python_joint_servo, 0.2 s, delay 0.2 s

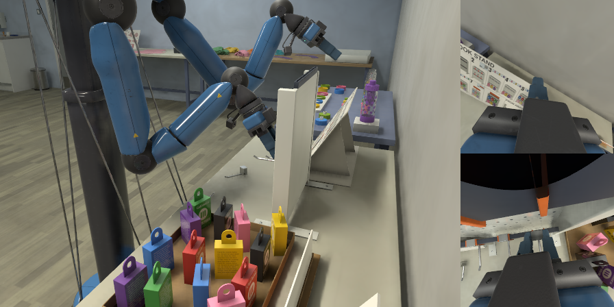R joints -28 -1 132 -23 -102 31, 465 -111 945, 56 -14 -82, -25 -97 0, 23. L joints -3 32 126 1 -103 12, 636 189 1171, 81 -5 -58, 7 -98 18, 0. Torso joints 647. Base. Camera 458 -1006 1301, -13 92 -38, 99 14 0
right.servo_j([-0.481, -0.018, 2.303, -0.405, -1.786, 0.547])
right.gripper.move(0.023)
left.servo_j([-0.045, 0.550, 2.203, 0.010, -1.803, 0.217])
left.gripper.move(0.000)
torso.move(0.647)
base.move(0.000, 0.000, 0.000)

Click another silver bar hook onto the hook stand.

right.servo_j([-0.466, -0.009, 2.280, -0.397, -1.768, 0.542])
right.gripper.move(0.010)
